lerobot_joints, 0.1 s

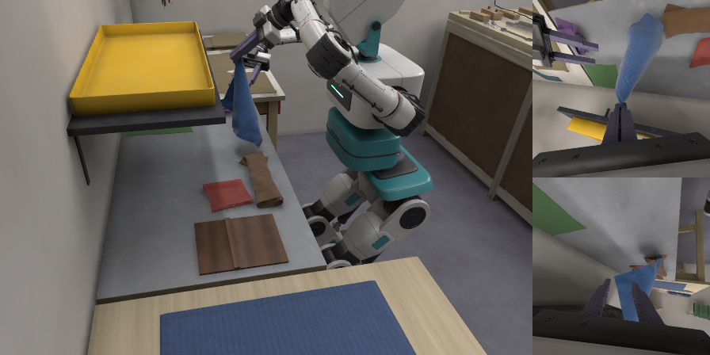R joints 83 101 -78 127 -43 40 -52, 424 -246 179, 53 74 -42, -83 56 -8, 49. L joints 127 8 -79 96 84 -82 -83, 457 -110 335, 66 -32 -67, 8 93 -36, 2. Torso joints 211. Base. Camera 657 1172 756, -19 -80 -56, -97 22 1
{"right_j1.pos": 83.5, "right_j2.pos": 101.4, "right_j3.pos": -77.6, "right_j4.pos": 127.1, "right_j5.pos": -43.2, "right_j6.pos": 39.6, "right_j7.pos": -52.3, "right_grip.pos": 39, "left_j1.pos": 126.7, "left_j2.pos": 8.3, "left_j3.pos": -78.7, "left_j4.pos": 96.0, "left_j5.pos": 84.3, "left_j6.pos": -82.1, "left_j7.pos": -82.5, "left_grip.pos": 1, "t1.pos": 211.1, "forward.pos": 0.0, "left.pos": 0.0, "turn_left.pos": 0.0}

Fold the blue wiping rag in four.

{"right_j1.pos": 83.5, "right_j2.pos": 101.4, "right_j3.pos": -77.5, "right_j4.pos": 127.1, "right_j5.pos": -43.3, "right_j6.pos": 39.6, "right_j7.pos": -52.3, "right_grip.pos": 39, "left_j1.pos": 126.3, "left_j2.pos": 8.0, "left_j3.pos": -79.3, "left_j4.pos": 96.4, "left_j5.pos": 83.6, "left_j6.pos": -81.5, "left_j7.pos": -90.1, "left_grip.pos": 0, "t1.pos": 211.1, "forward.pos": 0.0, "left.pos": 0.0, "turn_left.pos": 0.0}
